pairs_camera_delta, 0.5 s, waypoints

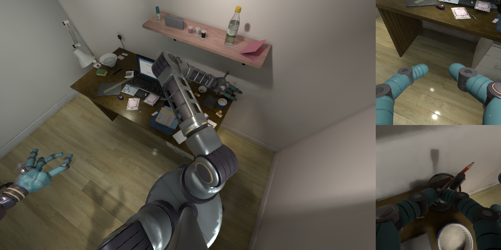R 365 -339 1285, 60 -5 80, 62 66 -43, 3, tips 0 -17 231, 37 124 232, 0 14 234, -37 124 232. L -798 203 890, 16 -51 84, 99 11 -11, 40, tips 0 35 232, 37 -164 207, 0 -32 234, -37 -164 207. Camera 1116, 0 -46 -89

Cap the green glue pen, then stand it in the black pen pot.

R: position x=+1 y=+0 z=+0 rotation rx=+0.0 ry=-0.1 rz=-0.1 grip=+6 thumb thumb_x=+0 thumb_y=-3 thumb_z=+0 index index_x=+0 index_y=+0 index_z=+0 middle middle_x=+0 middle_y=+3 middle_z=+1 ring ring_x=+0 ring_y=+0 ring_z=+0 | L: position x=+0 y=+0 z=+0 grip=+1 thumb thumb_x=+0 thumb_y=+0 thumb_z=+0 index index_x=+0 index_y=+1 index_z=+0 middle middle_x=+0 middle_y=+0 middle_z=+0 ring ring_x=+0 ring_y=+1 ring_z=+0
